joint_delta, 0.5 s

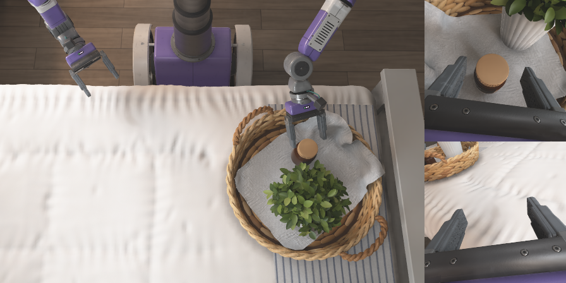R joints 34 66 -23 108 103 82 -5, 432 -278 103, 77 58 -26, 60 -80 0, 94. L joints 53 68 46 95 30 -43 96, 626 349 139, 74 21 -64, 28 -96 0, 84. Torso joints 289. Camera 1059 25 1399, -32 3 -95, 1 100 3

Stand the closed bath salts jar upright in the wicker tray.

R500500500500500500500500 L543392550647552451512500
